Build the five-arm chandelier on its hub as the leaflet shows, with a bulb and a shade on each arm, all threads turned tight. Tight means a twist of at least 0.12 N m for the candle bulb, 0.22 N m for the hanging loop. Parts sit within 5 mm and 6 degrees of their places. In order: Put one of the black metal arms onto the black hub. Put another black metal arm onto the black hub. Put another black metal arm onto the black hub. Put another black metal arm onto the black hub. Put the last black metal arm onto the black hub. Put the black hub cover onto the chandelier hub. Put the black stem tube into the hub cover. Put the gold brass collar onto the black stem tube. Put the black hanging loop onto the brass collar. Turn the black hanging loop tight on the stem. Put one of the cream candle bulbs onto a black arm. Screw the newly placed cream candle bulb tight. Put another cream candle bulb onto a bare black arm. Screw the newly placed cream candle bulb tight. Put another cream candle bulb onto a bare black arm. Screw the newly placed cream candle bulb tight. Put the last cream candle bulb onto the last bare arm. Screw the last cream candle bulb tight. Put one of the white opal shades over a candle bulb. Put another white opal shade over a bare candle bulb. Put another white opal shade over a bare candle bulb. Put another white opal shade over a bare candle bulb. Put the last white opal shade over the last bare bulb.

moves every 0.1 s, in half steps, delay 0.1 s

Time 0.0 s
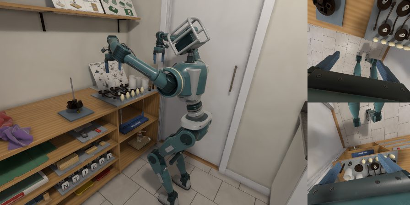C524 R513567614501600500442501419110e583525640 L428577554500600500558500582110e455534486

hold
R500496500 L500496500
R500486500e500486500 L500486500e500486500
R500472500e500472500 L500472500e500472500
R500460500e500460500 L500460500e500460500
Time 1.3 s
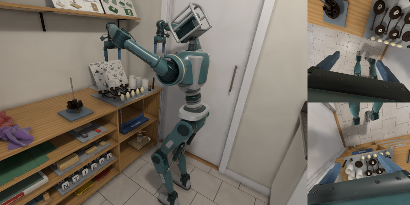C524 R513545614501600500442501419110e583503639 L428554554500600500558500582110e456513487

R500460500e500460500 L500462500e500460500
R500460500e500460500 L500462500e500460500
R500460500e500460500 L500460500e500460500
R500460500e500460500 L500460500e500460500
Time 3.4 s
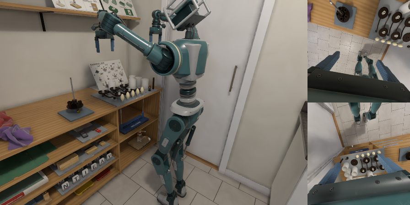C524 R501531599501600500442501419110e571488624 L416540539500600500558500582110e444497471

B501532500
B501528500
B500524500
B500519500
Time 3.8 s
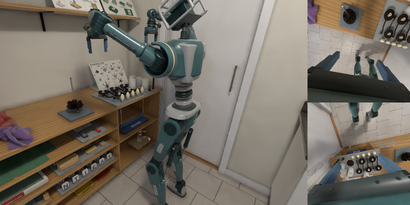C524 R493531589501600500442501419110e563488614 L408540529500600500558500582110e436497461

B500513500
hold
hold
hold
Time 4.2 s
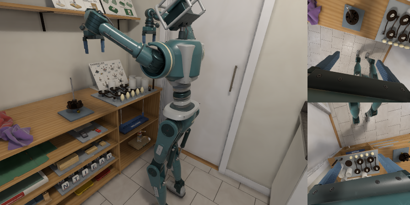C524 R491531586501600500442501419110e561488611 L406540526500600500558500582110e434497458

hold
hold
R504514502500506500500 L498500499500500500460
R513534506500514500500 L500500500500500500460
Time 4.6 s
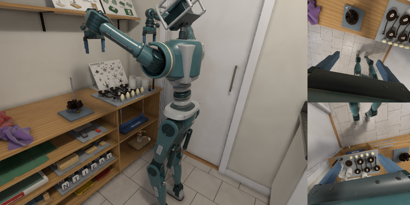C524 R492532586501600500441501420110e562488612 L406540526500600500558500582104e434497458

R524564514500528500500 L502500501500500500460
R533590518500538500500e538530523 L502500501500500500460
R540608522500546500500e543536525 L500500500500500500460
R544618524500550500500e545542526 L500500500500500500460
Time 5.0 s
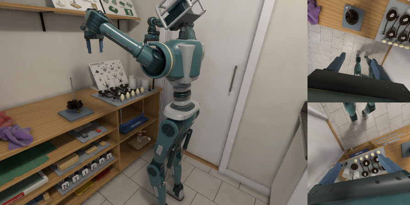C524 R498549590501600501422501438110e569495616 L406540526500600500558500582068e434497458

R547622523500552500500 L500500500500500500460
R547622523500552500500e538568532 L500500500500500500466
R546620525500552500500e539586534
R546620525500552500500e541596531
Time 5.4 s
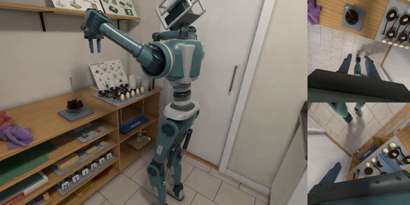C524 R508575595501600500404501471110e577509623 L406540526500600500558500582032e434497458

R546620525500552500500e543590521
R544620524500552500500e543584512
R546620525500552500500e545580504
R547620523502552501500e543570499
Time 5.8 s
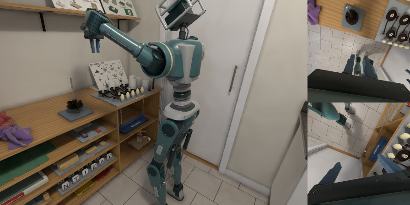C524 R518601600501600500400501510110e586527626 L406540526500600500558500582025e434497458

R546620520502552501500e538560496
R548620516502552501500e528550493 Le500500500
R548620510500552500500e520546492
R549620504500552500500
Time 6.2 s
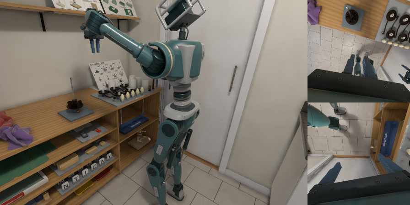C524 R528627603500600500411500546110e592539625 L406540526500600500558500582025e434497458

R550622498500554500500
R551620491502552501500e497546496
R553620483502552501500e488552497
R552618476500554500500
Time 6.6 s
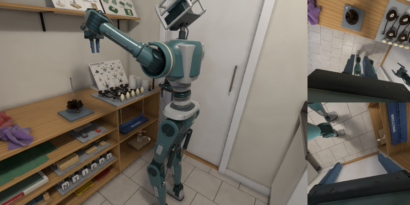C524 R539653602501600500436500577110e590548624 L406540526500600500558500582025e434497458

R550616471500554500500
R552614465500552500500
R553616464501552503500
R551614463501552503500
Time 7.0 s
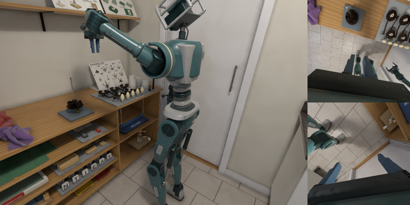C524 R549678595500600500470500595110e586563622 L406540526500600500558500582025e434497458

R552612461500552500500
R550612462500552500500e495584455
R551614463500552500500e498586445
R551614463502552501500e504586433
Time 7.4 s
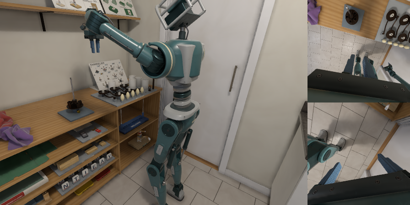C524 R560703586500600500507500600110e585581612 L406540526500600500558500582025e434497458

R551616463502552501500e515588414
R549612464501552503500e523586398
R550602466500548500500e517578392
R545592471500542500500e500570391
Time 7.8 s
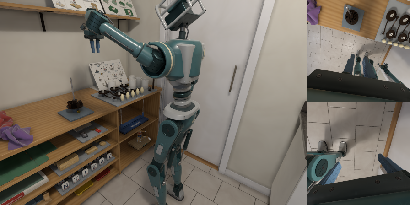C524 R571727578500600499544501590110e588599592 L406540526500600500558500582025e434497458

R532568480502530501500e486552409
R525546485503520499500e481536433
R512524495501512498500e485518462
R504508500500504500500e494506486
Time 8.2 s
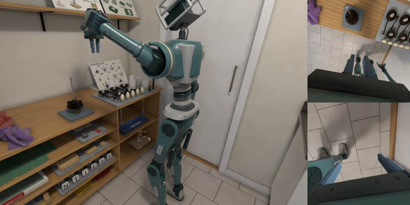C524 R576738574500600499558500581110e584608577 L406540526500600500558500582025e434497458

hold
hold
R497500501
hold
hold
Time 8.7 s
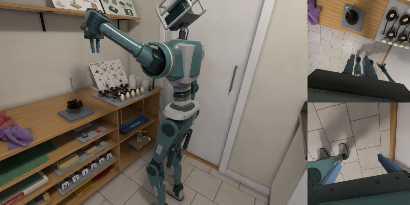C524 R576738575500600500558500581110e584608577 L406540526500600500558500582025e434497458

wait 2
B501499498
B505499490
B512499478
B519498464
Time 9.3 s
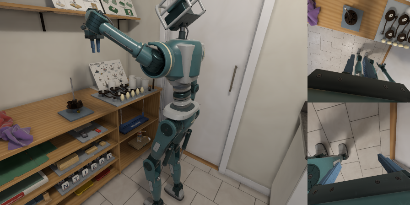C524 R576738575500600500561500579110e585608577 L406540531500600500560500580025e432497463

B526496452
B532495442
B536495434
B539494427
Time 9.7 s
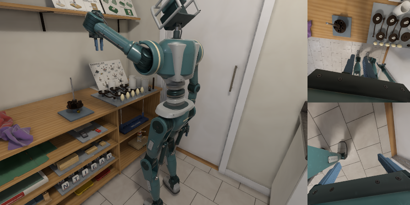C524 R580738578500600500573500569110e588608579 L404540563500600500572500569025e418497491

B541493423
B541493423
B541493423
B539494426
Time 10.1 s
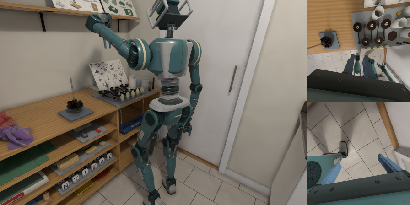C524 R585738581500600500586500550110e594608580 L411540606500600500586500551025e408497533

B536495433
B531495441
B526496452
R500500500 B520497462
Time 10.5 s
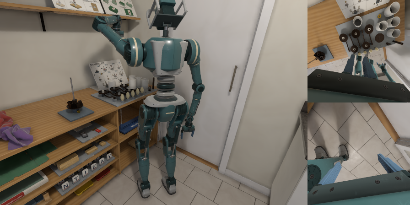C524 R590738583500600500594500534110e598608580 L423540639500600500594500535025e407497567

B513499475
B506500488
hold
hold
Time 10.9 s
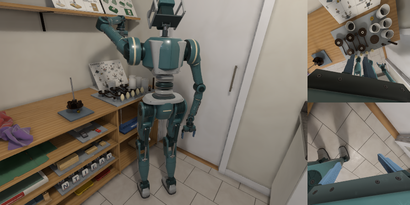C524 R591738583500600500595500530110e599608580 L427540646500600500595500531025e408497575

hold
hold
L500514500500498500500
L500532500500494500500
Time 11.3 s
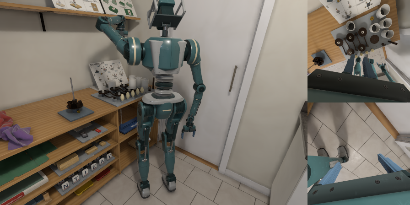C524 R591738583500600500595500530110e599608580 L427541646500600500595500531025e408497575

L501560498500488500500
L503586499500484500500
L503606499500480500500
L504616500500478500500e486534506
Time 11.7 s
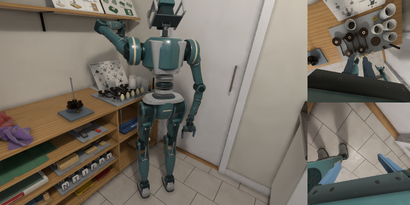C524 R591738583500600500595500530110e599608580 L427558646500600500591500541025e404503575

L504622500500478500500e488534510
L504622500500478500500e489540513
L504620497501476498500e492544516
L504622497501476498500e496544518
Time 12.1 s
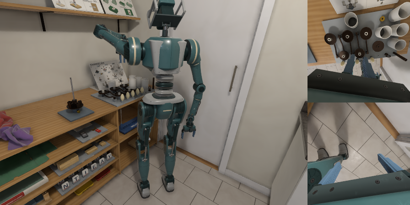C524 R591738583500600500595500530110e599608580 L428584646500600500583500556025e402512578

L503622499500478500500
L504622500500478500500
L504622500502476501500
L505618498502478501500e503572521
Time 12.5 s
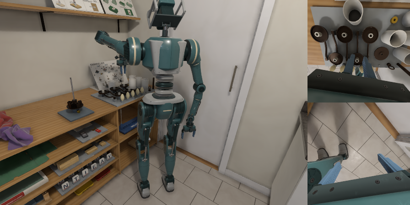C524 R591738583500600500595500530110e599608580 L429610645500600500572500569025e403523584

L505612498501480498500e505570518
L503596499501482498500
L503568499502488501500
L503540499502492501500
